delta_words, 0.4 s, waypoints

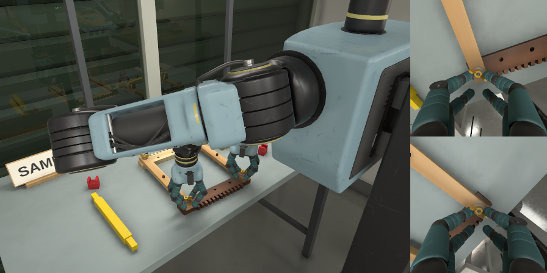R 122 588 780, 0 100 -1, 97 0 -24, 16, tips 19 -16 131, 19 16 131, -19 15 131, -19 -16 131. L -46 588 651, 0 100 0, 96 0 28, 15, tips 19 16 131, 19 -16 131, -19 -15 131, -19 15 131. Base. Camera 641, 0 50 86, 100 -1 0

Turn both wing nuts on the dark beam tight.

R left 14 down 1 away 15 cw 63 close 3t500501500i500497499m500500500r500500500 L left 20 up 1 away 6 cw 63 close 3t500499500i500502500m500500500r500500500 B500500500
